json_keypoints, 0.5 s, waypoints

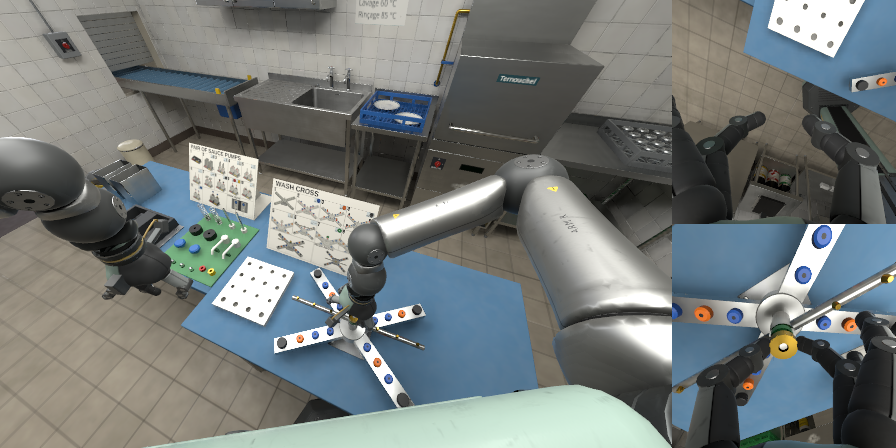R 363 -86 152, 4 4 -100, 80 60 6, 22, tips 0 -21 145, 23 78 145, 0 18 146, -23 77 145. L 391 319 334, 2 9 -100, -18 -98 -9, 38, tips 0 29 145, 23 -102 129, 0 -27 146, -23 -102 130. Base. Head -7 47. Camera 134 -8 779, 68 -8 -73, -12 -99 0
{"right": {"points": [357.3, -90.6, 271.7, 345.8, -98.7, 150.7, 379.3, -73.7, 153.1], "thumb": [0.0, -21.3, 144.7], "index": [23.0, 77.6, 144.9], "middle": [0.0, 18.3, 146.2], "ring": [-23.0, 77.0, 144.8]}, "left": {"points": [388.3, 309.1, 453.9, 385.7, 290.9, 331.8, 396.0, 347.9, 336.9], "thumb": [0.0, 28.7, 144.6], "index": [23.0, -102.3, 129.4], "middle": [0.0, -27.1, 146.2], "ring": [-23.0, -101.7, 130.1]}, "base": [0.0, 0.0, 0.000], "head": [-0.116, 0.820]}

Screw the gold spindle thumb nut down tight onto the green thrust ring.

{"right": {"points": [358.5, -91.3, 273.8, 349.0, -102.9, 152.6, 376.4, -67.9, 155.3], "thumb": [0.0, -22.3, 144.7], "index": [23.0, 77.2, 145.0], "middle": [0.0, 19.3, 146.2], "ring": [-23.0, 77.7, 144.9]}, "left": {"points": [388.5, 309.4, 453.8, 385.9, 291.3, 331.7, 396.2, 348.3, 336.9], "index": [23.0, -102.2, 129.5], "middle": [0.0, -27.2, 146.1], "ring": [-23.0, -103.3, 129.2]}}
